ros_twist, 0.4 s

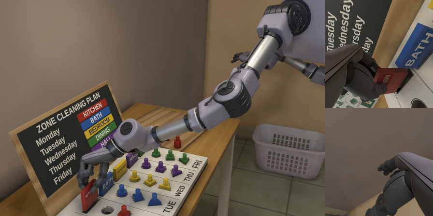R 482 -303 211, 52 -44 -74, 82 1 57, 96, tips 15 -12 123, 26 105 124, 5 106 125, -16 106 122, -40 102 103. L 310 840 92, -20 55 -81, -94 -33 1, 8, tips 15 -34 124, 21 -57 125, 5 -56 125, -12 -43 55, -28 -40 51. Base. Camera -487 1361 745, 63 -68 -38, -73 -68 0

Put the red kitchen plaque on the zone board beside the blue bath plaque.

right_twist: {linear: {x: 0.000, y: 0.000, z: 0.000}, angular: {x: 0.00, y: 0.00, z: 0.00}}
right_gripper: {position: 0.096}
right_thumb: {thumb_x: 0.000, thumb_y: 0.000, thumb_z: 0.000}
right_index: {index_x: 0.000, index_y: 0.000, index_z: 0.000}
right_middle: {middle_x: 0.000, middle_y: 0.000, middle_z: 0.000}
right_ring: {ring_x: 0.000, ring_y: 0.000, ring_z: 0.000}
right_little: {little_x: 0.000, little_y: 0.000, little_z: 0.000}
left_twist: {linear: {x: -0.010, y: -0.003, z: -0.019}, angular: {x: 0.01, y: 0.01, z: -0.13}}
left_gripper: {position: 0.000}
left_thumb: {thumb_x: 0.000, thumb_y: 0.000, thumb_z: 0.000}
left_index: {index_x: 0.000, index_y: 0.000, index_z: 0.000}
left_middle: {middle_x: 0.000, middle_y: 0.000, middle_z: 0.000}
left_ring: {ring_x: 0.000, ring_y: 0.000, ring_z: 0.000}
left_little: {little_x: 0.000, little_y: 0.000, little_z: 0.000}
cmd_vel: {linear: {x: 0.000, y: 0.000}, angular: {z: 0.000}}
